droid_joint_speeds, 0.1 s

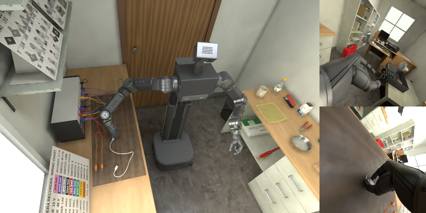R joints -54 42 45 75 116 -63 -133, 170 -601 17, 33 -23 -91, 57 82 0, 4, tips 12 28 104, 13 51 106, 6 37 56, -8 35 51, -18 34 45. L joints -1 47 -22 128 3 -43 125, 501 181 202, 56 -74 -37, -76 -64 11, 13, tips 13 -21 104, 13 -57 105, 5 -36 63, -8 -34 55, -18 -33 50. Torso joints 809. Base. Camera 945 -485 1282, -63 18 -76, 19 98 8

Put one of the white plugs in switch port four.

[-0.04, 0.01, -0.02, 0.07, -0.03, 0.11, 0.25, 1.00, 0.000, 0.000, 0.000, 0.000, 0.000, 0.000, 0.000, 0.000, 0.000, 0.000, 0.000, 0.000, 0.000, 0.000, 0.000, 0.00, 0.00, 0.00, 0.00, 0.00, 0.00, 0.00, 0.83, 0.000, 0.000, 0.000, 0.000, 0.000, 0.000, 0.000, 0.000, 0.000, 0.000, 0.000, 0.000, 0.000, 0.000, 0.000, 0.000, 0.000, 0.000, 0.00]
